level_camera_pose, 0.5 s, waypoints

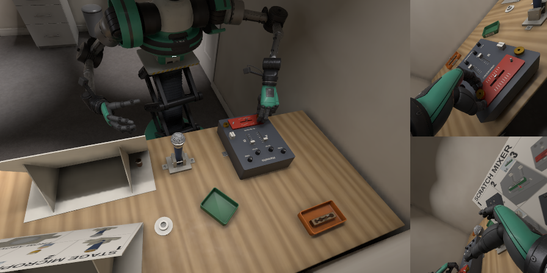R -208 531 554, 99 -16 3, 3 -1 -100, 96, tips 15 -12 123, 21 106 124, 4 106 125, -13 107 122, -28 104 102. L 295 642 693, 0 100 0, 0 0 100, 33, tips 15 -22 124, 24 -71 125, 6 -70 125, -10 -40 66, -22 -39 59. Base. Camera 744, 6 76 65, 100 -8 0
R448633388599484503503499400096t500500500i500500500m500500500r500500500l500500500 L574660423500600500500500600033t500500500i500500500m500500500r500500500l500500500 B500500500

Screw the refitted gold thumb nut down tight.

L574661423500600499414501551028t500495500i500504500m501504500r500500499
